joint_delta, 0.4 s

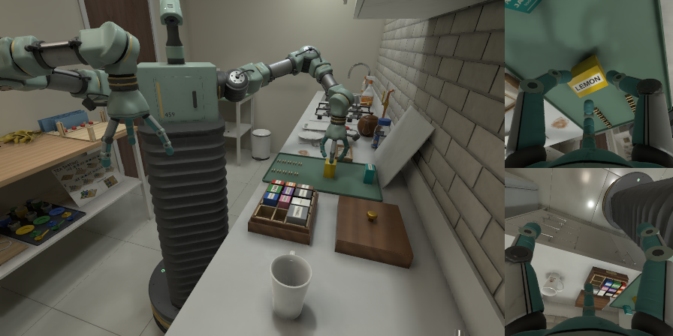R joints 108 33 -86 112 -112 119 86, 422 -122 283, 0 0 -100, -70 71 0, 142, tips 0 -82 146, 71 41 146, -71 41 146. L joints 45 114 -74 111 -102 70 -58, 205 603 93, 0 0 -100, 81 -59 0, 58, tips 0 38 146, 32 -18 146, -32 -19 146. Torso joints 461. Base. Camera 1082 -7 533, -86 25 -44, 27 96 1

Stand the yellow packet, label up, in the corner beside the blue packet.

R500500500500500500500499t500500500i500500500m500500500 L498485468496493462521501t500500500i500500500m500501500 B500500500
